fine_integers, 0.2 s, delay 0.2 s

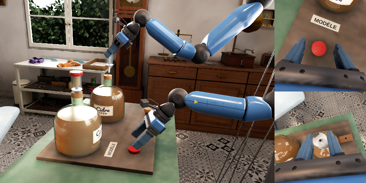R 750 -104 343, 67 -6 -74, -9 -100 0, 36. L 574 174 67, 64 11 -76, 17 -99 0, 71. Base. Camera 517 861 483, 9 -95 -31, -99 -11 5
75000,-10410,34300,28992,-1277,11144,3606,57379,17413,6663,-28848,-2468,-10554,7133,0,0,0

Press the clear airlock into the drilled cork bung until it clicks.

75631,-10454,32675,28983,-1278,11194,2608,57330,17422,6697,-28848,-2468,-10563,7133,-5,-7,-3
